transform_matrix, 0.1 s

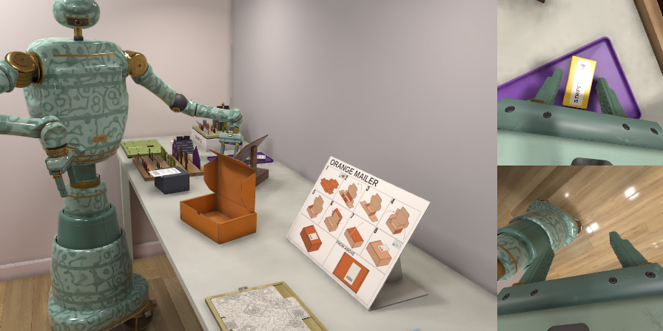R 329 -243 913, 2 18 -98, 68 -73 -12, 90. L 279 611 831, 20 -42 -88, -91 -43 0, 56. Base. Camera 1731 -955 1456, -62 73 -30, 76 65 3
right matrix: 0.736 0.677 0.022 0.329 0.663 -0.727 0.177 -0.243 0.136 -0.116 -0.984 0.913; gripper: 0.090
left matrix: 0.376 -0.905 0.198 0.279 -0.800 -0.425 -0.423 0.611 0.467 0.000 -0.884 0.831; gripper: 0.056
base: 0.000 0.000 0.000

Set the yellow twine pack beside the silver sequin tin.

left matrix: 0.383 -0.902 0.200 0.279 -0.797 -0.432 -0.421 0.611 0.466 0.002 -0.885 0.825; gripper: 0.053
